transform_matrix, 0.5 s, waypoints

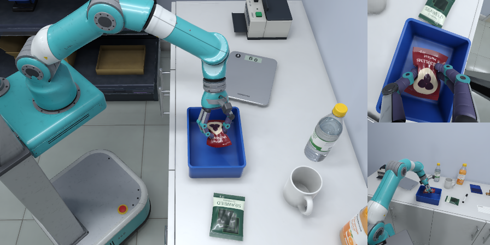R 282 -469 93, -29 -37 -88, -90 43 11, 31, tips 0 -27 122, 10 18 123, -10 21 123. Camera -166 -785 880, 42 41 -81, 70 -71 0
matrix: -0.335 -0.898 -0.286 0.282 -0.827 0.426 -0.368 -0.469 0.452 0.113 -0.885 0.093; gripper: 0.031; thumb: 0.000 -0.027 0.122; index: 0.010 0.018 0.123; middle: -0.010 0.021 0.123

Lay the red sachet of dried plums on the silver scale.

matrix: -0.335 -0.897 -0.288 0.282 -0.827 0.427 -0.367 -0.468 0.452 0.115 -0.885 0.102; gripper: 0.030; thumb: 0.000 -0.026 0.122; index: 0.010 0.017 0.122; middle: -0.010 0.019 0.123
